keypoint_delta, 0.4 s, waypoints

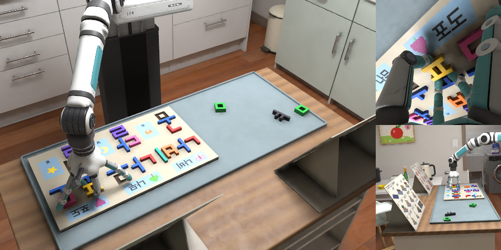R -270 864 740, 0 100 0, -53 0 85, 41, tips 0 -30 147, 108 -35 134, 16 22 147, -16 23 147, -103 -34 137. Base. Camera 1698, 1 65 76, 100 -1 0

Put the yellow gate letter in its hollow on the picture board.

R500501501497501503502501496t500500500i500500500m500501500r500500501l500500500 B500500500
